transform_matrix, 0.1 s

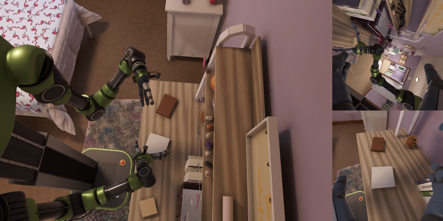R 442 138 240, 30 71 -64, 95 -25 16, 126, tips 0 -95 133, 12 92 134, -12 93 134. L 429 252 574, 30 -87 -39, 27 -32 91, 126, tips 0 88 137, 12 -87 138, -12 -87 138. Camera 540 -133 1539, -3 35 -94, 100 9 0
right matrix: 0.049 0.954 0.297 0.442 0.660 -0.254 0.707 0.138 0.750 0.162 -0.642 0.240; gripper: 0.126; thumb: 0.000 -0.095 0.133; index: 0.012 0.092 0.134; middle: -0.012 0.093 0.134
left matrix: 0.915 0.267 0.304 0.429 0.381 -0.316 -0.869 0.252 -0.136 0.910 -0.391 0.574; gripper: 0.126; thumb: 0.000 0.088 0.137; index: 0.012 -0.087 0.138; middle: -0.012 -0.087 0.138

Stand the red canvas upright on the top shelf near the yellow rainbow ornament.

right matrix: -0.143 0.955 0.261 0.439 0.690 -0.092 0.718 0.138 0.709 0.283 -0.646 0.231; thumb: 0.000 -0.095 0.132; index: 0.012 0.094 0.133; middle: -0.012 0.094 0.133
left matrix: 0.915 0.266 0.304 0.429 0.381 -0.316 -0.869 0.252 -0.135 0.911 -0.391 0.574; index: 0.012 -0.087 0.139; middle: -0.012 -0.087 0.139
